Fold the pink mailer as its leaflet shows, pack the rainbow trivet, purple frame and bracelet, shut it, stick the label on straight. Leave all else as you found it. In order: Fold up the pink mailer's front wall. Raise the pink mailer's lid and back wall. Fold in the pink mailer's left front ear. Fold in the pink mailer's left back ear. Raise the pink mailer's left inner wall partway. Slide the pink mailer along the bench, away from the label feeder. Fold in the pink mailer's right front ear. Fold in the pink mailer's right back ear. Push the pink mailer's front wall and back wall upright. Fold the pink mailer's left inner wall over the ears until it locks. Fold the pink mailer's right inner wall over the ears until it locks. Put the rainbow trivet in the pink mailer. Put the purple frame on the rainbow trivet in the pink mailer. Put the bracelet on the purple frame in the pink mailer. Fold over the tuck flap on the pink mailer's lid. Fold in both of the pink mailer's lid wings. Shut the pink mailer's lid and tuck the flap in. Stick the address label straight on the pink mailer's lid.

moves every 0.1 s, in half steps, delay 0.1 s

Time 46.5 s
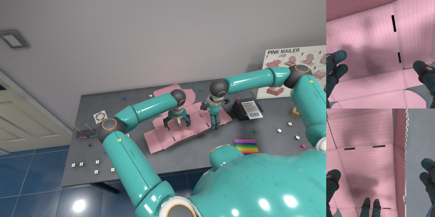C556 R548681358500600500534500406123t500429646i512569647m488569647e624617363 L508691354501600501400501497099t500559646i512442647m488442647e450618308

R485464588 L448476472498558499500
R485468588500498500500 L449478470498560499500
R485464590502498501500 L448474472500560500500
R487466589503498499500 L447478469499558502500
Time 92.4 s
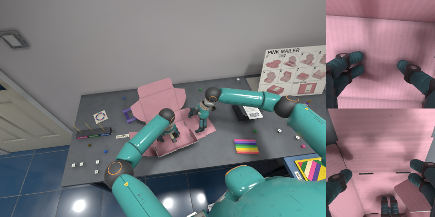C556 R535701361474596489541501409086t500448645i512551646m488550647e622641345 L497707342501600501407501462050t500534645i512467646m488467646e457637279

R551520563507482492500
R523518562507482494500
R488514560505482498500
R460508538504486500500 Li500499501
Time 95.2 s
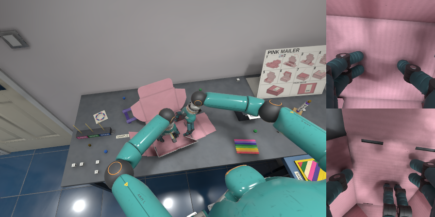C556 R514704355469594487554506416085t500449645i512551646m488551647e604644341 L497707342501600501407501462050t500534646i512467647m488467647e457637279

Rt500498500
hold
R499504504 Lm500493501
Lt500500499
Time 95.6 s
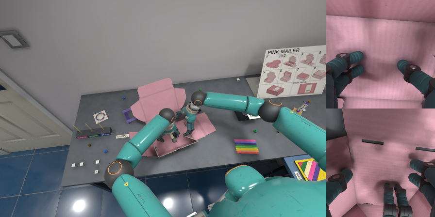C556 R514704355469594487554506416085t500449645i512551646m488551647e604644341 L497707342500600501407501462050t500534646i512467647m488467647e457637279

hold
hold
Li500499501
R503500503
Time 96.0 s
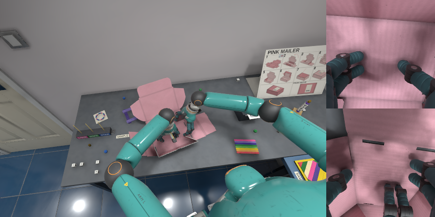C556 R514704356468594487554507416085t500448645i512551646m488551647e604644341 L497707342501600501407501462050t500534645i512467647m488467646e457637279

R530486505500504494500 L498522499
R559470508502508490500 L498524499t500499501
R573464511502508490500
R574468514498508493500t500496500i500504500m500504500 L498526499
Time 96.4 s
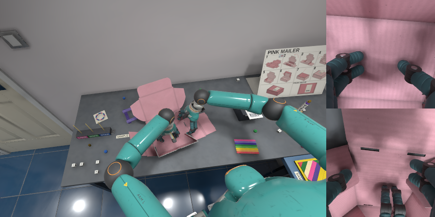C556 R523699357472596490551505414086t500447645i512551646m488551647e614641344 L497707342501600501407502462050t500534645i512467647m488467647e457637279

R571476517489508511500t500488500i500512500m500512500e589494509
R570484518481508531500t500480500i500520500m500520500
R573490522478508541500t500483501i500515501m500515501
R567492521479508539500i500511500m500511500
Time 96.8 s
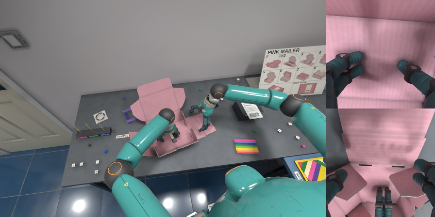C556 R538694360459590483545504411115t500433646i512565647m488565647e636643343 L497707342501600501407501462050t500534645i512467647m488467646e457637279

R541496516486506525500t500495500i500506500m500506500
R512500507t500497499
Rt500499500 Lm500492502
Rt500500499
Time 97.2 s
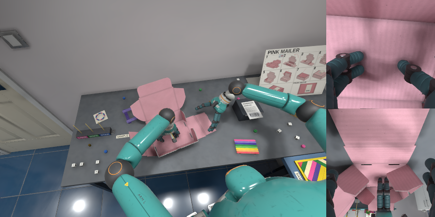C556 R546693362446581478541503409126t500425646i512574647m488574647e644646340 L497707342501600501407501462050t500534645i512467647m488467646e457637279

hold
hold
Rt500498499i500501499m500501499
Rt500491495i500509495m500509495
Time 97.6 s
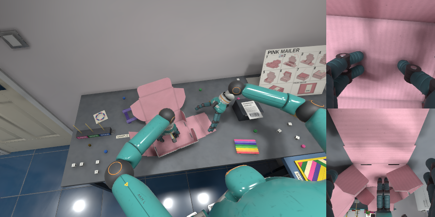C556 R546693362446581478541503409126t500425645i512574647m488574647e644646341 L497707342501600501407501462050t500534645i512467647m488467647e457637279

Rt500481488i500519489m500519489
Rt500476483i500525484m500525484 Lm500492501
Rt500480484i500521485m500521485
Ri500513490m500513490
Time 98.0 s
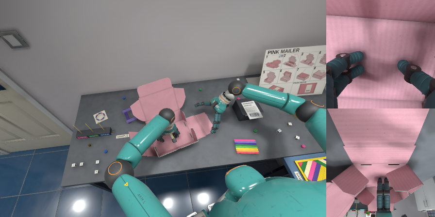C556 R546693362446581478541503409126t500403630i512596633m488596633e644646341 L497707342501600501407501462050t500534645i512467647m488467646e457637279

Rt500495495
hold
hold
R463528501484500507500
R429552496472498513500
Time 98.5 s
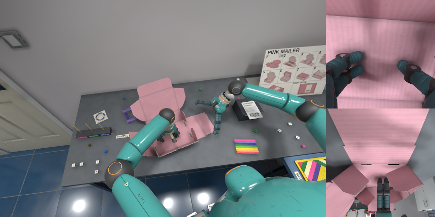C556 R545693362446581477541502409126t500398626i512601629m488602629e641648340 L497707342501600501407501462050t500534645i512467647m488467646e457637279

R424554492472498511500
R435540492479496509500
R449528489486494509500
R458522486493492508500
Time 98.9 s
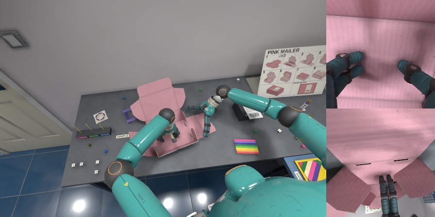C556 R529703359440570460545488411126t500398626i512601629m488602629e624655339 L497707342501600501407501462050t500534645i512467647m488467646e457637279

R469514486502494507500
R478512485508496507500
R490510481513498509500 Lm500493502
R499508476518500509500e543514493
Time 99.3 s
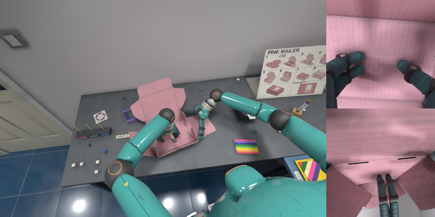C556 R524705355438567459549493413126t500398625i512601629m488602629e623658337 L497707342501600501407501462050t500534645i512467647m488467646e457637279

R500508477517504506500e545510494
R498510478511508504500
R491508484505510504500
R488506491501510503500i500495503m500495503
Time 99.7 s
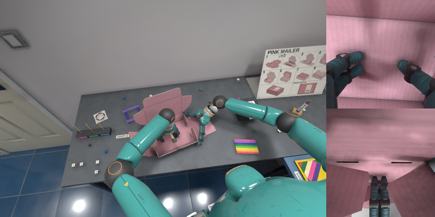C556 R524707350433568470544504411126t500398625i512601629m488602628e631661335 L497707342501600501407501462050t500534646i512467647m488467647e457637279

R492502499500506500500i500487508m500487508
R495498502499502497500i500487509m500501500
R497496503i500488508m500504497
R498496506501502498500i500490507
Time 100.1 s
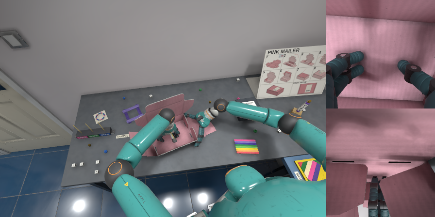C556 R523706350431567473541505409126t500398625i512590637m488599631e631661335 L497707342501600501407501462050t500534646i512467647m488467647e457637279

R500496506i500486509
R500496506t500502502i500498501m500499501
R500496506t500505504i500497500m500497502
R502496507t500509507i500496500m500494504
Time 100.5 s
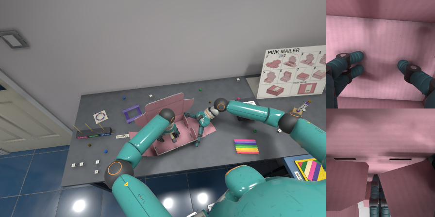C556 R523705350431568474540505408126t500398625i512580644m488601630e632660335 L497707342501600501407501462050t500534646i512467647m488467647e457637279

R500498504t500509507i500494502m500493506 Li500498500
R499500502501500498500t500509507i500492504m500492506
Ri500492504m500494504 Lm500493501
Ri500492504
